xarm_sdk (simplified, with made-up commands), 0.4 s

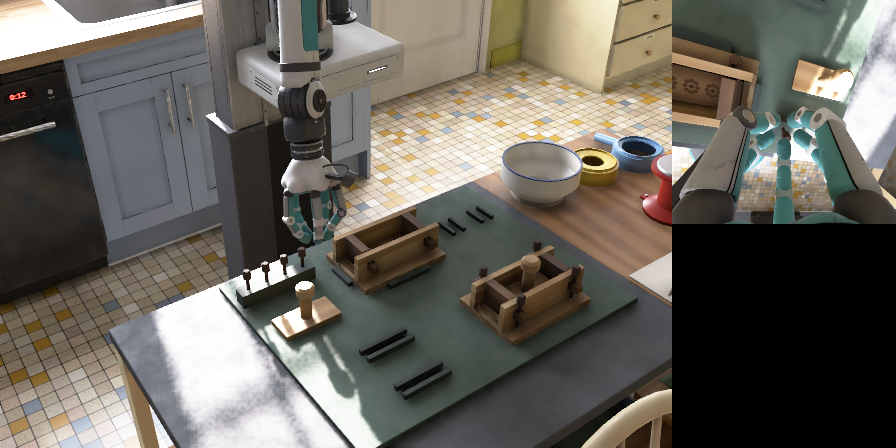R 427 -212 128, 27 -10 -96, -64 -76 -9, 24, tips 0 -20 147, 19 -6 146, 12 16 146, -12 17 146, -19 -6 146. Base. Camera 1406 -825 956, -68 46 -57, 57 82 -2
arm.set_servo_cartesian([427.3, -211.5, 128.1, -174.3, -15.7, -41.3])
arm.set_gripper_position(132)
arm.move_thumb(0.0, -20.4, 146.7)
arm.move_index(19.0, -6.0, 146.4)
arm.move_middle(12.0, 16.0, 146.2)
arm.move_ring(-11.9, 16.5, 146.4)
arm.move_little(-19.3, -6.2, 146.3)
base.move(0.0, 0.0, 0.0)

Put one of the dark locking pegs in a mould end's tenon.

arm.set_servo_cartesian([410.9, -224.7, 126.5, -177.4, -7.5, -15.4])
arm.set_gripper_position(135)
arm.move_thumb(0.0, -20.6, 146.8)
arm.move_index(19.4, -6.0, 146.6)
arm.move_middle(12.3, 16.3, 146.4)
arm.move_ring(-12.0, 16.7, 146.7)
arm.move_little(-19.6, -5.9, 146.2)
base.move(0.1, 0.0, 0.0)
